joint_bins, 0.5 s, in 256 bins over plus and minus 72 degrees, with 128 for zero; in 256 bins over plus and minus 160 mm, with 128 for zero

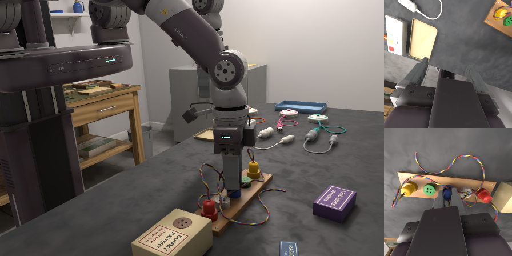R joints -13 72 15 48 -1 44 1, 579 -69 45, 2 0 -100, 21 -98 1, 21. L joints -5 27 22 106 0 26 12, 421 160 182, 0 0 -100, 13 -99 0, 94. Torso joints 791. Camera 816 -615 341, -49 82 -29, 87 50 -6

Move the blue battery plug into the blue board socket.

128 132 127 125 128 128 128 0 128 129 128 127 128 128 128 255 128
